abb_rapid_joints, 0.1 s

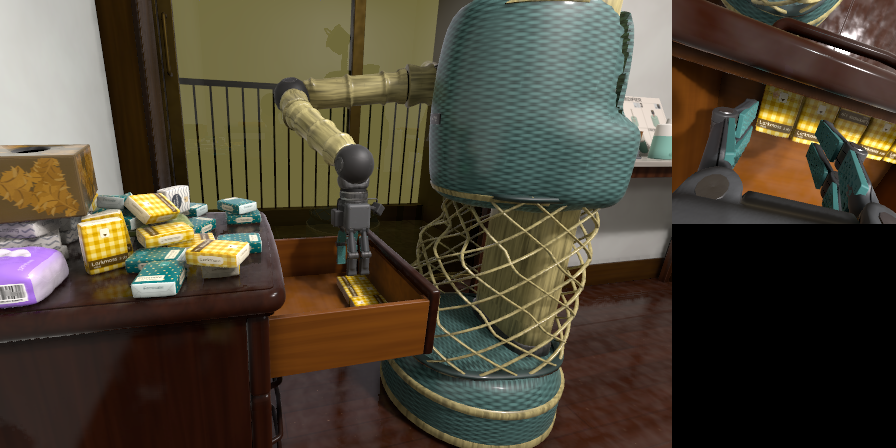R joints 85 7 68 116 -106 -68 104, 445 193 551, -1 7 -100, -16 99 7, 70. Torso joints 452. Base. Camera 581 924 872, -12 -95 -29, -99 12 3
MoveAbsJ [84.9,7.5,67.6,116.2,-106.2,-68.0,103.5], vmax, fine, tool0;
g_MoveTo 69.6;
Set_torso [452.4];
Set_base [0.0,0.0,0.0];

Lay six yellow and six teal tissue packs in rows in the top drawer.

MoveAbsJ [88.3,4.7,70.1,113.3,-99.9,-71.9,100.5], vmax, fine, tool0;
